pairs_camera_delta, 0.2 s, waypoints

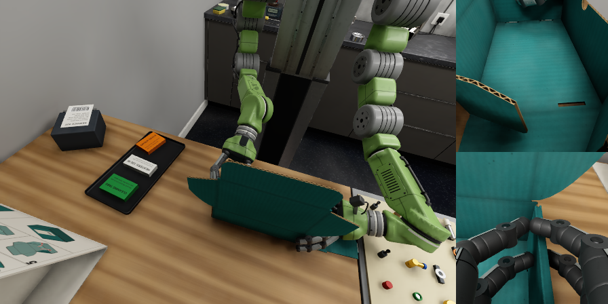R -13 98 558, -38 88 -26, -92 -39 1, 0, tips 19 -8 146, 18 5 144, -18 16 146, -18 -5 141. L 195 165 575, -92 -2 40, 32 -64 70, 126, tips 18 87 139, 18 -88 138, -18 -86 139, -18 84 140. Base. Camera 1427, 9 -68 -73

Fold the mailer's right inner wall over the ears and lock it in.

R: position x=+1 y=-2 z=+0 rotation rx=-3.6 ry=+1.9 rz=-2.8 thumb thumb_x=+0 thumb_y=+1 thumb_z=-1 index index_x=+0 index_y=+3 index_z=+1 middle middle_x=+0 middle_y=-11 middle_z=-4 ring ring_x=+0 ring_y=+8 ring_z=-4 | L: position x=-3 y=-1 z=+1 rotation rx=+0.6 ry=-0.1 rz=-0.4 thumb thumb_x=+0 thumb_y=-1 thumb_z=+1 index index_x=+0 index_y=+2 index_z=+1 middle middle_x=+0 middle_y=+0 middle_z=+0 ring ring_x=+0 ring_y=-1 ring_z=+1 | base forward=+0 left=+0 turn_left=+0.0
